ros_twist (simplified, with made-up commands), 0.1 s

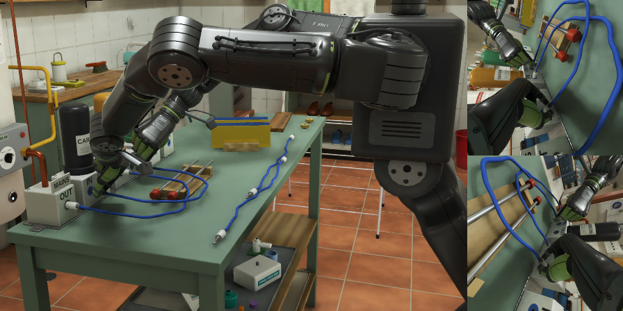R 657 -121 49, 53 0 -85, 0 100 0, 4, tips 16 35 124, 16 64 126, 7 45 62, -10 43 56, -22 42 51. L 657 78 48, 55 -1 -83, 0 100 -1, 5, tips 17 -32 124, 16 -61 125, 7 -45 63, -10 -41 56, -22 -42 51. Base. Camera 12 1056 474, 30 -91 -29, -95 -31 -1

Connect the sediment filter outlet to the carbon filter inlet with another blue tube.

right_twist: {linear: {x: -0.047, y: 0.010, z: -0.001}, angular: {x: -0.02, y: 0.06, z: 0.00}}
right_gripper: {position: 0.007}
right_thumb: {thumb_x: 0.000, thumb_y: 0.000, thumb_z: 0.000}
right_index: {index_x: 0.000, index_y: 0.000, index_z: 0.000}
right_middle: {middle_x: 0.000, middle_y: 0.000, middle_z: 0.000}
right_ring: {ring_x: 0.000, ring_y: 0.000, ring_z: 0.000}
right_little: {little_x: 0.000, little_y: 0.000, little_z: 0.000}
left_twist: {linear: {x: -0.044, y: 0.005, z: 0.001}, angular: {x: 0.00, y: 0.11, z: 0.00}}
left_gripper: {position: 0.009}
left_thumb: {thumb_x: 0.000, thumb_y: 0.000, thumb_z: 0.000}
left_index: {index_x: 0.000, index_y: 0.000, index_z: 0.000}
left_middle: {middle_x: 0.000, middle_y: 0.000, middle_z: 0.000}
left_ring: {ring_x: 0.000, ring_y: 0.000, ring_z: 0.000}
left_little: {little_x: 0.000, little_y: 0.000, little_z: 0.000}
cmd_vel: {linear: {x: 0.000, y: 0.000}, angular: {z: 0.00}}
